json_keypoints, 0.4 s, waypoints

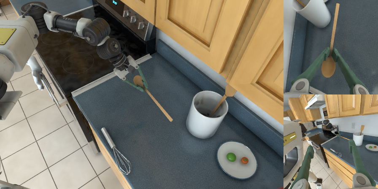R 447 -122 447, -10 99 -11, 99 10 -2, 124. L 499 595 174, 58 -4 -81, -67 -59 -45, 7. Camera 594 -23 913, -10 61 -79, 99 16 -1
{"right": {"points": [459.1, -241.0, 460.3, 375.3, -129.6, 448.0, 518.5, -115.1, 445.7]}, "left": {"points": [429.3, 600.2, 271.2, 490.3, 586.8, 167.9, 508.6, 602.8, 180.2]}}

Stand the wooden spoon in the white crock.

{"right": {"points": [459.0, -241.1, 460.2, 375.2, -129.7, 448.0, 518.4, -115.2, 445.7]}, "left": {"points": [541.2, 594.8, 364.9, 613.0, 617.3, 270.9, 625.6, 624.8, 284.4]}}
